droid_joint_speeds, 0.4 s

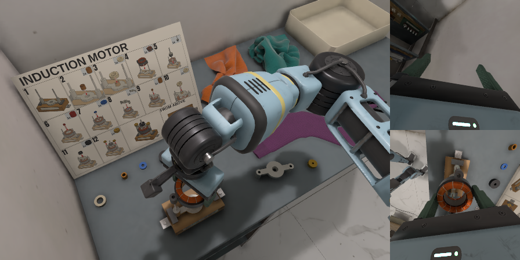R joints 103 71 -70 116 -90 98 -15, 435 -366 965, 0 1 -100, 86 -51 0, 78. L joints -37 7 -8 127 -1 -25 0, 172 196 651, 63 -16 -76, 18 98 -6, 110. Torso joints 414. Base. Camera 400 -170 1507, 8 -54 -84, -99 -15 0

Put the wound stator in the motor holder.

[-0.03, 0.00, -0.01, 0.00, -0.03, -0.04, -0.01, 0.42, 0.00, 0.00, 0.00, 0.00, 0.00, 0.00, 0.00, 0.00, 0.000, 0.000, 0.000, 0.000]
